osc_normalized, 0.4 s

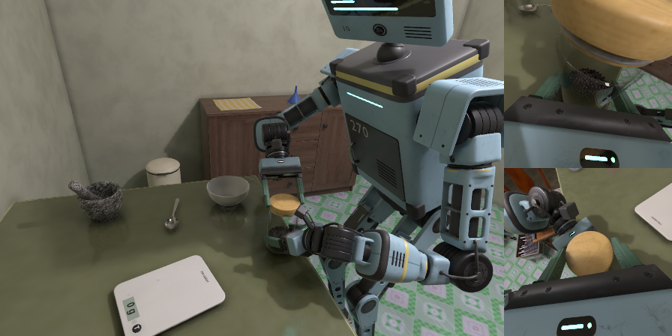R 430 117 935, 9 77 -64, 99 -13 -1, 83. L 431 113 821, 32 -84 -45, -93 -36 1, 85. Camera 718 736 1374, -26 -85 -45, -96 28 3

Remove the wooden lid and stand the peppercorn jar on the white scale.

[0.008, -0.003, 0.011, 0.000, 0.000, 0.006, -0.33, 0.000, 0.000, 0.000, 0.000, 0.000, 0.000, -0.36]
